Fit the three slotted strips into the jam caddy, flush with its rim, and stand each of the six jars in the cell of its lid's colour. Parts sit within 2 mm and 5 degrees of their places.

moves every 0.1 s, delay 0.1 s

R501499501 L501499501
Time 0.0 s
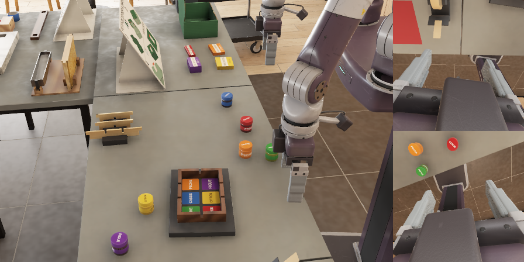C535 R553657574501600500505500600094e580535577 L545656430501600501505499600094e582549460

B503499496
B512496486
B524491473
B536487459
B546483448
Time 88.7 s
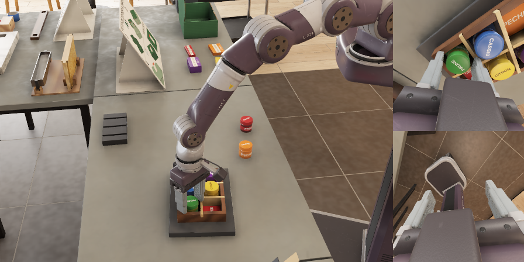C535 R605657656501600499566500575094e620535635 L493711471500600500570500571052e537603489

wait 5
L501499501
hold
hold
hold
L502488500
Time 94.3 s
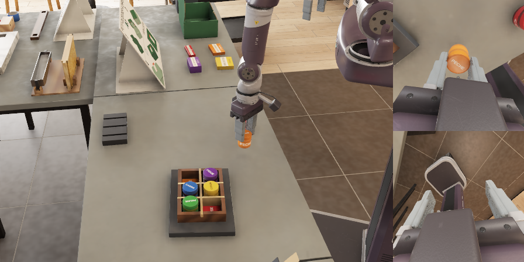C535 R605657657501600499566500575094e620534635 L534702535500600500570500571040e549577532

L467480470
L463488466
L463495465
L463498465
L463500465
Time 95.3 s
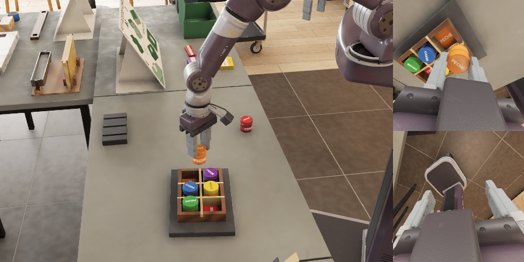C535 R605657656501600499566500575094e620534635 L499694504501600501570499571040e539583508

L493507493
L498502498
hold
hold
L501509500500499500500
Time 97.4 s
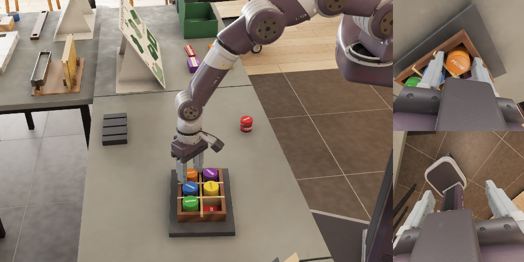C535 R605657656501600499566500575094e620534635 L492711499501600500569499572052e536600506

L503475504
L513473519
L523479536500500500512
L529487545
L531493548
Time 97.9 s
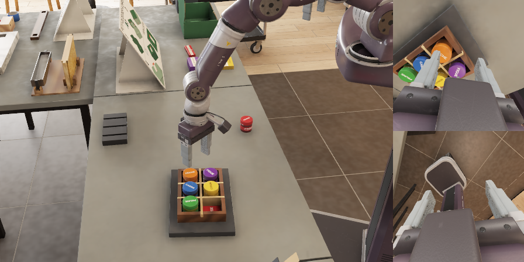C535 R605657656501600500566500575094e620534635 L497701506500600500569500572064e538588510

L531497549
L531499549
L531500549
L532500549
L532500548
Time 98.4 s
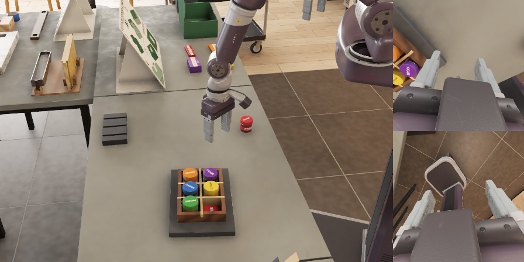C535 R605657656501600499566500575094e620534635 L514700534500600499569501572064e543580528

L532500548
L531500549
L531501548
L531504548
L529509545
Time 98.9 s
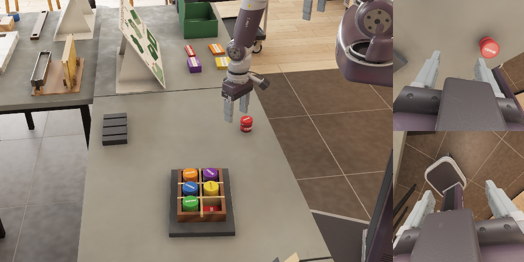C535 R605657657501600499566500575094e620534635 L531700560500600499569501572064e551578547

L522514534
L515516521
L508511509
L503504502502500500500
hold
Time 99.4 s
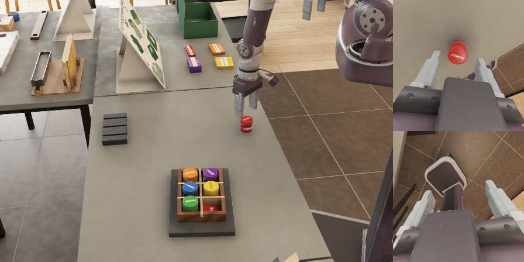C535 R605657657501600499566500575094e620534635 L539706573500600499569501572064e557583559

L500499499
L501500499
L502506498
L503512497
L503516497
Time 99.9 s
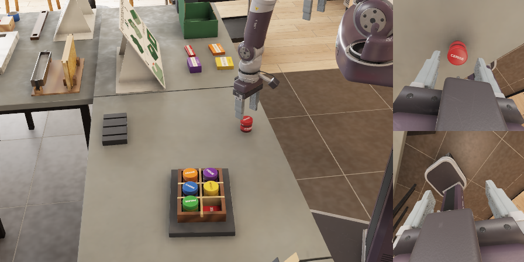C535 R605657657501600499566500575094e620534635 L539709572500600500569500572064e556584559

L503517497
L502514498
L500508499
L501503499
hold
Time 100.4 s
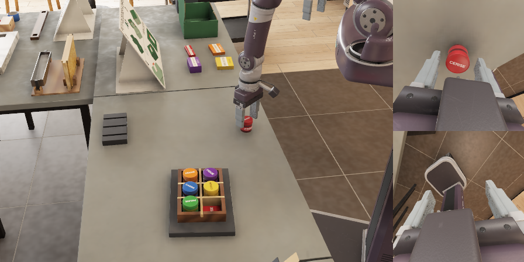C535 R605657657501600499566500575094e620534635 L540716572500600500569500572064e555591559

hold
L500499499500500500460
L500500499500500500460
L500500499500500500460
L501500499500500500490
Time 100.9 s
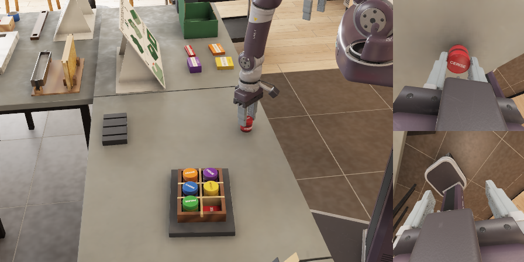C535 R605657657501600499566500575094e620534635 L540716572500600500569500572040e555591560

L501500499500500500490
L501500499500500500490
hold
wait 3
L501489499
L500476498
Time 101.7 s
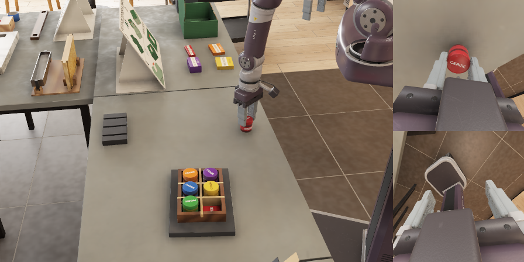C535 R605657657501600499566500575094e620534635 L540716572500600500569500572040e555591560

L498463493
L496456485
L492459473
L488468462
L485481454
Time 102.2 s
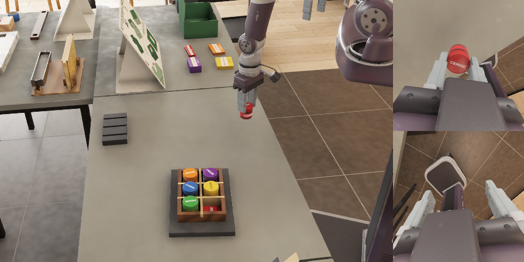C535 R606657657501600499566500575094e620534635 L538698566500600500569500572040e557574553

L484490450
L484495449
L483498448
L484499448
L484499448
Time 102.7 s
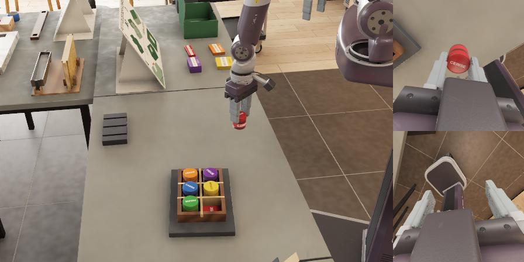C535 R605657657501600499566500575094e620534635 L530692541501600501569499572040e551569534

L484499448
L484499448
L484499448
L483499448
L484499448
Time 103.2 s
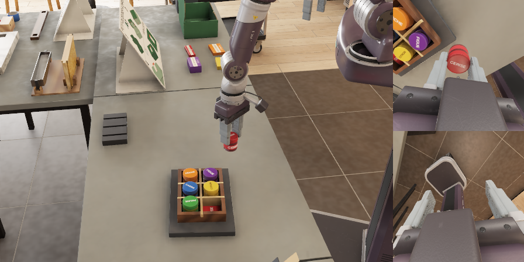C535 R605657656501600499566500575094e620534635 L521692514501600501569499572040e547571514

L484499448
L485500448498500500500
L484501448
L484503449
L485505453
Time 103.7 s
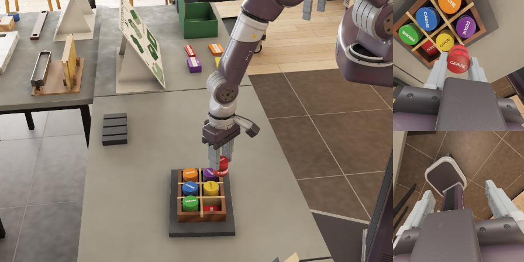C535 R605657656501600499566500575094e620534635 L512693487501600501569499572040e546576497

L489509464
L494511476
L497507488
hold
hold
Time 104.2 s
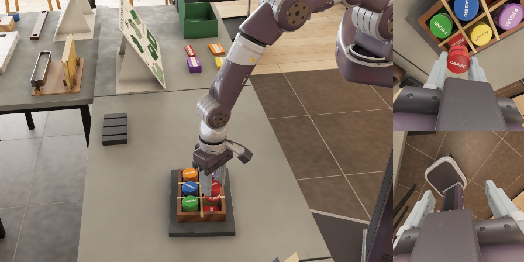C535 R605657656501600499566500575094e620534635 L507698471501600501569499572040e545585488

hold
hold
hold
L501509500500501500500
L501520500
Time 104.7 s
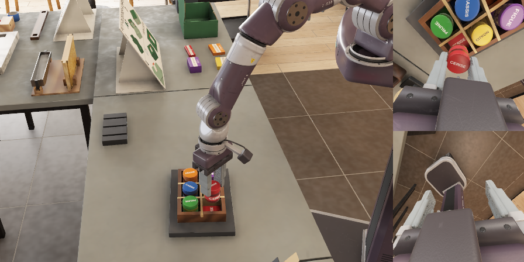C535 R605657656501600499566500575094e620534635 L507698471500600500569500572040e545585488

L501526500
L500524500
L501517501
L502508501
L502503500
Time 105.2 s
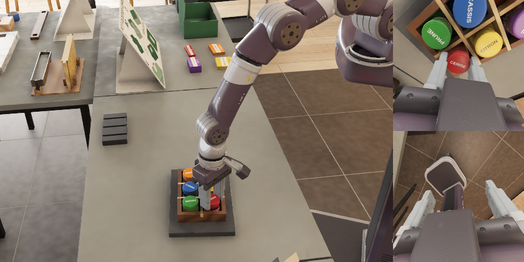C535 R605657656501600499566500575094e620534635 L507710471501600500570499571040e543595487

L501502500
hold
L501500501
hold
hold
L501500500500500500512
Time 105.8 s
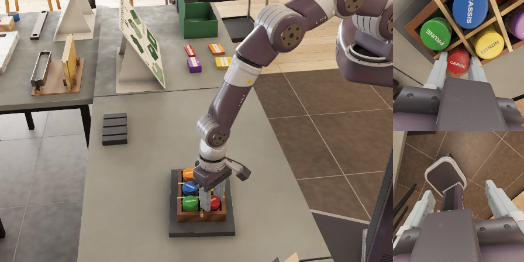C535 R605657656501600499566500575094e620534635 L507711471501600500570500572040e543596487

hold
hold
hold
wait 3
L501488501
L502476501
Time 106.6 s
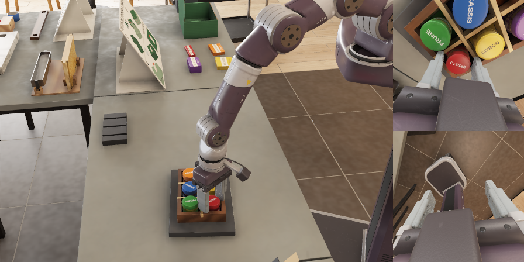C535 R605657656501600499566500575094e620534635 L507711471501600500570500572052e543597487

L505463502
L510455504500500500540
L518453508500500500540
L526457512501500500538
L533464515
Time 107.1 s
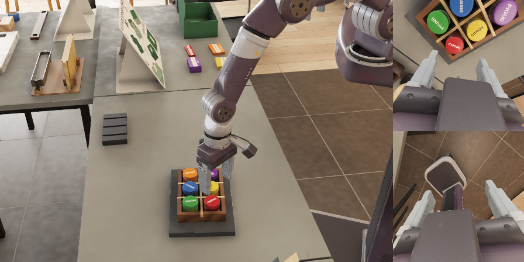C535 R605657656501600500566500575094e620534635 L510692472500600499570501572087e547578489

L536471517
L531480515
L524487511
L513493506
hold
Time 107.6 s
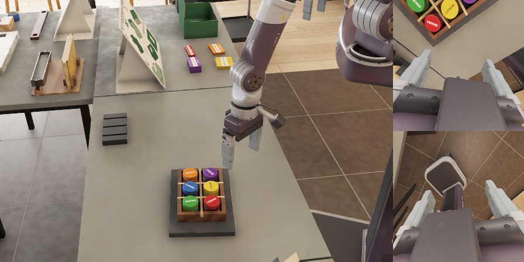C535 R605657656501600499566500575094e620534635 L526679480499600500570501571094e557561494

L502500500500500499500
hold
hold
hold
hold
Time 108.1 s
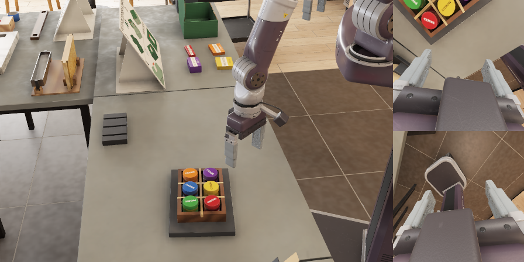C535 R605657656501600499566500575094e620534635 L527678480500600500570500572094e558560494

hold
hold
hold
hold
hold
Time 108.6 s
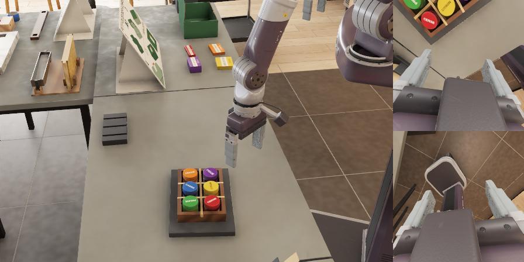C535 R605657656501600499566500575094e620534635 L527678480500600500570500571094e558560494

done
